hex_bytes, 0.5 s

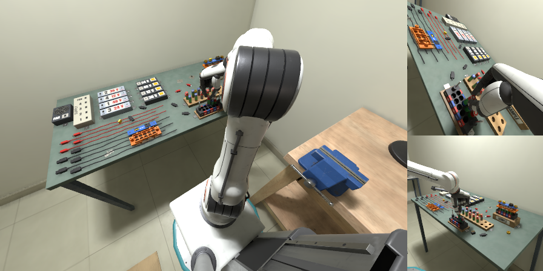R 30 478 636, -3 100 2, -86 -3 51, 3, tips 22 50 176, 22 85 178, 9 64 89, -14 61 80, -31 59 72. Base. Camera 589, 0 80 60, 100 0 0

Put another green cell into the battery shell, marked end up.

8057F688C800800800FFF800800800800800800800800800800800800800800800800800800
